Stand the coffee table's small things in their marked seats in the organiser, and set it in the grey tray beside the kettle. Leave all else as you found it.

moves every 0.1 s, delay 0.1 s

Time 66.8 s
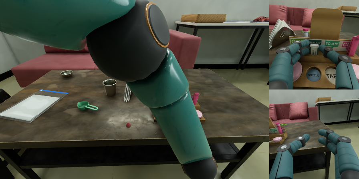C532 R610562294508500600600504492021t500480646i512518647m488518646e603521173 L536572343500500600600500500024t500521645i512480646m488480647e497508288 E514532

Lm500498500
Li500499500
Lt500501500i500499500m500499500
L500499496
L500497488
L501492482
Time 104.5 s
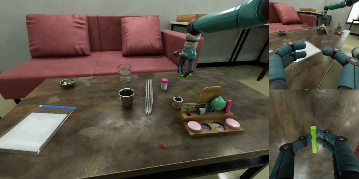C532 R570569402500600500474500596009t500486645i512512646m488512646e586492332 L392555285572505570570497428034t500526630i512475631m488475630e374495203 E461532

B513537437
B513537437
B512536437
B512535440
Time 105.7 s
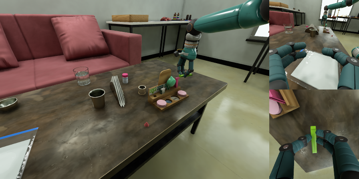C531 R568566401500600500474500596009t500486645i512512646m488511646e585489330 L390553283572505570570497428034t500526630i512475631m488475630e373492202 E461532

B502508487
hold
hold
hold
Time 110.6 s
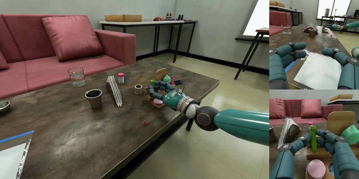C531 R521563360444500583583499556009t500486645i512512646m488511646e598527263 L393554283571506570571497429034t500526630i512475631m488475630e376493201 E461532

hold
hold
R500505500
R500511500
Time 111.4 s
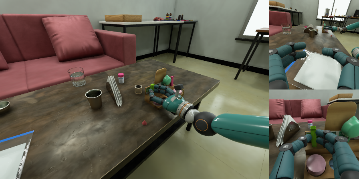C531 R521568360444500583583500556009t500486645i512512646m488511646e598528266 L393554283571506570571497429034t500526630i512475631m488475630e376493201 E461532

hold
R500500500
Rt500506498i500496498m500495498
Rt500502499i500498499m500498499
Rt500499500i500501500m500501500
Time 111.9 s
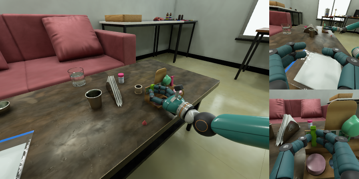C531 R521568360444500583583500556009t500486645i512512646m488512646e597528266 L393554283571506570571497429034t500526630i512475631m488475630e376493201 E461532

Rt500498500i500502500m500502500
Rt500497500i500503500m500503500
Rt500496500i500504500m500504500
Rt500497500i500504500m500504500
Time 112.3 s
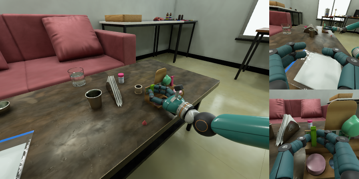C531 R521568360444500583583500556014t500483645i512514646m488514646e597528266 L393554283571506570571497429034t500526630i512475631m488475630e376493201 E461532

Ri500504500m500504500
R501500499
R504499493
R508496487
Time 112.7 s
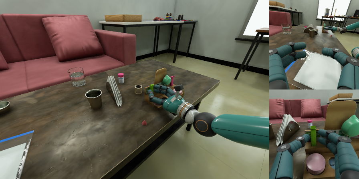C531 R521568360444500583583500556020t500481645i512518646m488518646e598528266 L393554283571506570571497429034t500526630i512475631m488475630e376493201 E461532

R510488485
R510481487
R506482491
R503486495
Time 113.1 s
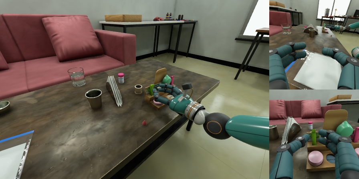C531 R525562354444500583583500556021t500481645i512519646m488518646e602524260 L393554283571505570571497429034t500526630i512475631m488475630e376493201 E461532

R502492498
hold
R500500500
hold
hold
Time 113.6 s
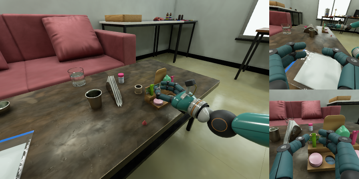C531 R526559353444500583583500556021t500481645i512519646m488518646e604523258 L393554283571506570571497429034t500526630i512475631m488475630e376493201 E461532

hold
R500490501500500495500t500491500i500509500m500509500
R501478503501500489500t500484500i500516500m500516500
R502470506501499482500t500485500
R502466509502497477500m500510500
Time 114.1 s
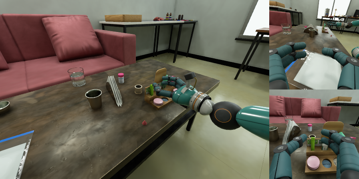C531 R526553354444506583582490556041t500470645i512528646m488528646e603522253 L393554283571506570571497429034t500526630i512475631m488475630e376493201 E461532

R502465513502494471500e469519480
R501468516502493465500e475519504
R501474519501492463500e494511530
R501480520501490464500e512500550
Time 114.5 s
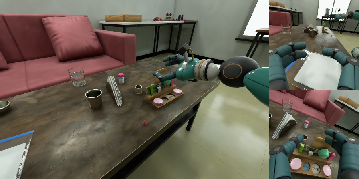C531 R527539360445529579563453561053t500464645i512534646m488534646e593529246 L392554283571505570571497429034t500526630i512475631m488475630e376493201 E461532

R498484520501487465500
R495487519500485466500
R493490518499483466500
R492494517498481467500
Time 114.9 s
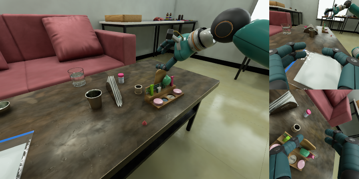C531 R526533369453555569518430569053t500464645i512534646m488534646e601525272 L393554283571506570571497429034t500526630i512475631m488475630e376493201 E461532

R490497517498478469500
R489501516497477470500
R487504514496475471500
R485506513495473473500
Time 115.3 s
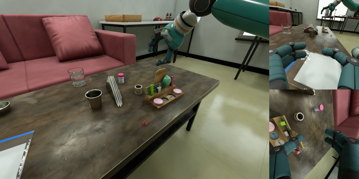C531 R522534375464577552462437567053t500464645i512534646m488534646e605507303 L393554283571506570571497429034t500526630i512475631m488475630e376493201 E461532

R484510513494473475500
R484514512493472477500e470473543
R483519510491470479500e464487536
R482524508490469481500e459499530
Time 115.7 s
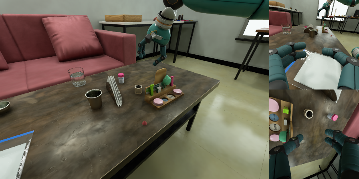C531 R515539380478592532419465546053t500464645i512534646m488534646e596491325 L393554283571506570571497429034t500526630i512475631m488475630e376493201 E461532

R481530507490469483500
R480537505489469485500
R484540502489474488500
R488539500491479491500
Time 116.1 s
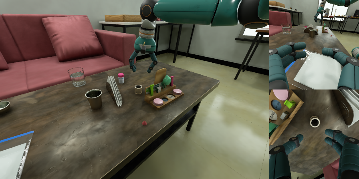C531 R508554382493599509401492508053t500464645i512534646m488534646e577493336 L393554283571506570571497429034t500526630i512475631m488475630e376493201 E461532

R493532500494485494500
R496522500497491497500
R499511500499496499500
R500504500
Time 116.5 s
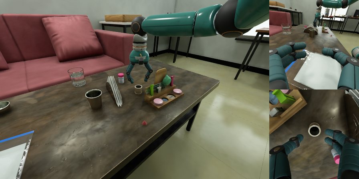C531 R505566382500600500401500488053t500464645i512534646m488534646e565499338 L393554283571506570571497429034t500526630i512475631m488475630e377493201 E461532

hold
hold
R500507499t500502500i500498500m500498500
R500515499t500503500
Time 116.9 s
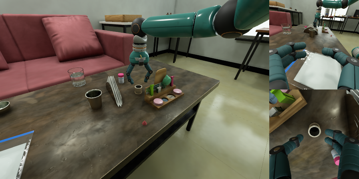C531 R505567382500600500401500488053t500464645i512534646m488534646e565499338 L393554283571506570571497429034t500526630i512475631m488475630e376493201 E461532

R500517499t500502500
R500514500t500503500i500498500m500498500
R500512499t500499500i500499500m500499500
R500510500t500499500
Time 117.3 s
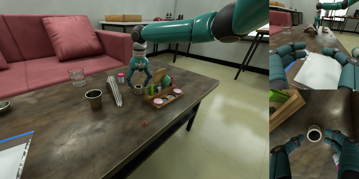C531 R505573381500600500401500488049t500467645i512533646m488533646e564502337 L393554283571506570571497429034t500526630i512475631m488475630e377493201 E461532

R500506500t500499500
Ri500501500
hold
Rt500504500i500496500m500496500
Rt500505500m500495500
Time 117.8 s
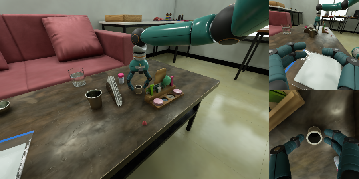C531 R505575381500600500401500488049t500466645i512533646m488532646e563503337 L393554283571506570571497429034t500526630i512475631m488475630e377493201 E461532

Rt500505500i500495500
Rt500505500i500495500m500495500
Rt500505500i500495500m500495500
Rt500505500i500495500m500495500
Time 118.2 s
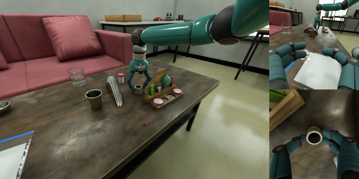C531 R505575381500600500401500488038t500472645i512527646m488527646e563503337 L393554283571506570571497429034t500526630i512475631m488475630e377493201 E461532

Rt500500501i500495500m500501500
Rt500499500i500495500
Rt500503499i500499500m500498500
Rt500507498i500498499m500495499
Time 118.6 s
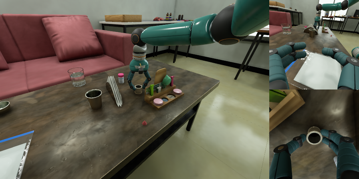C531 R505575381500600500401500488036t500472646i512523647m488527647e563503337 L393554283571506570571497429034t500526630i512475631m488475630e377493201 E461532

R500499500t500508498i500499499
R500493500t500506499
R500487501i500497499m500495499
R500486501t500506499i500496499m500494499
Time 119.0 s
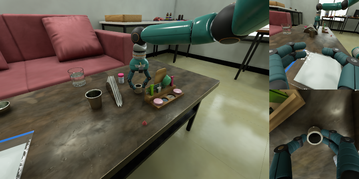C531 R505573381500600500401500488034t500474646i512524646m488526647e564503337 L393554283571506570571497429034t500526630i512475631m488475630e377493201 E461532

R500488500t500506498
R500493499
Ri500496499
R500500500
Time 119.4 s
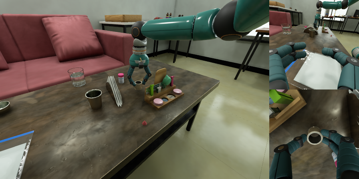C531 R505569381500600500401500488033t500475645i512524646m488526647e565501337 L393554283571506570571497429034t500526630i512475631m488475630e377493201 E461532

hold
R500498500
R499490498500499500500
R499480495500498500500
R500470488500497500500
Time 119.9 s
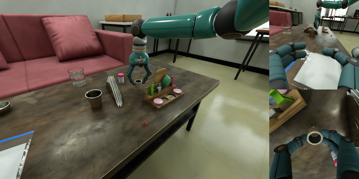C531 R505566381500600500401500487033t500475645i512524646m488526647e565500338 L393554283571506570571497429034t500526630i512475631m488475630e377493201 E461532

R502463480500496500500
R506459471500494500500
R511460464499492501500t500507498i500495499m500493498
R519465460499490501500t500508498i500494499m500492498
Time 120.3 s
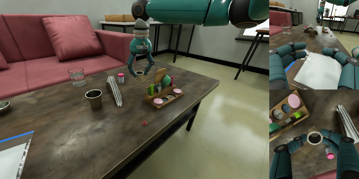C531 R507550371500600501402500480033t500475645i512524646m488526647e573493338 L393554283571505570571497429034t500526630i512475631m488475630e377493201 E461532

R526472461499489500500t500509498m500491498
R533484470500488500500
R538494480500488501500m500492498e539455484
R542503490499488501500t500507498i500495499m500493498
